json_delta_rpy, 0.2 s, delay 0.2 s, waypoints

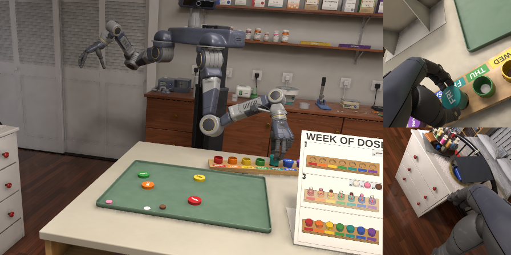R 420 -369 1101, 0 0 -100, 97 -26 0, 96, tips 15 -12 123, 21 106 124, 4 106 125, -13 107 122, -28 104 102. L 26 607 865, 0 0 -100, -51 -86 0, 35, tips 15 -20 125, 24 -70 125, 6 -70 125, -10 -42 56, -22 -41 52. Base. Camera 1013 1368 1290, -57 -77 -27, -81 58 7

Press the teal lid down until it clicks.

{"right": {"position": {"x": -0.2, "y": -0.4, "z": -0.1}, "thumb": {"thumb_x": 0.0, "thumb_y": 0.1, "thumb_z": 0.0}, "index": {"index_x": 0.0, "index_y": -0.1, "index_z": 0.0}, "ring": {"ring_x": 0.0, "ring_y": -0.1, "ring_z": 0.0}}, "left": {"position": {"x": -0.2, "y": -1.2, "z": -14.2}, "grip": 0.21, "thumb": {"thumb_x": 1.5, "thumb_y": -13.1, "thumb_z": -2.1}, "index": {"index_x": -1.1, "index_y": 7.5, "index_z": -1.7}, "middle": {"middle_x": -0.2, "middle_y": 5.4, "middle_z": -2.0}, "ring": {"ring_x": -0.8, "ring_y": -1.4, "ring_z": -0.7}, "little": {"little_x": 0.3, "little_y": 0.0, "little_z": -0.1}}, "base": {"forward": -0.4, "left": -0.4, "turn_left": 0.0}}
